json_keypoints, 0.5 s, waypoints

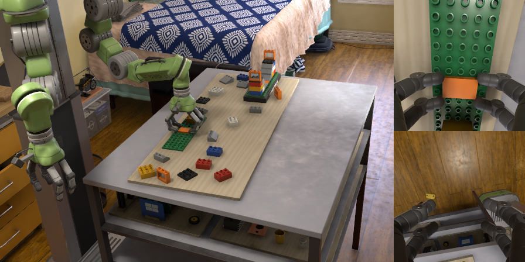R 386 -552 181, 0 0 -100, -98 19 0, 66, tips 18 -41 146, 18 41 146, -18 41 146, -18 -41 146. L 437 92 21, 1 -2 -100, -99 -11 0, 41, tips 19 30 132, 18 -27 130, -18 -28 131, -18 28 130. Base. Camera 1242 -1357 923, -41 78 -48, 90 43 -7
{"right": {"points": [386.1, -552.5, 300.8, 428.7, -560.5, 180.9, 343.9, -544.1, 180.8], "thumb": [18.4, -40.8, 146.4], "index": [18.4, 41.5, 146.3], "middle": [-18.4, 40.6, 146.2], "ring": [-18.4, -40.6, 146.2]}, "left": {"points": [436.3, 94.5, 140.5, 406.9, 89.0, 20.4, 467.2, 95.9, 20.7], "thumb": [18.5, 29.6, 131.8], "index": [18.4, -27.1, 130.3], "middle": [-18.4, -27.7, 131.1], "ring": [-18.4, 28.2, 130.3]}, "base": [0.0, 0.0, 0.000]}

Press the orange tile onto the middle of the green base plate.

{"right": {"points": [387.4, -552.5, 300.6, 429.9, -560.5, 180.6, 345.1, -544.1, 180.6], "thumb": [18.4, -40.7, 146.4], "index": [18.4, 41.1, 146.2], "middle": [-18.4, 41.2, 146.1], "ring": [-18.4, -41.2, 146.1]}, "left": {"points": [437.3, 93.2, 143.1, 405.9, 88.2, 23.1, 469.2, 95.3, 23.1], "thumb": [18.5, 31.8, 131.9], "index": [18.4, -28.1, 130.3], "middle": [-18.4, -28.8, 131.1], "ring": [-18.4, 30.3, 130.6]}, "base": [0.2, 0.2, 0.000]}
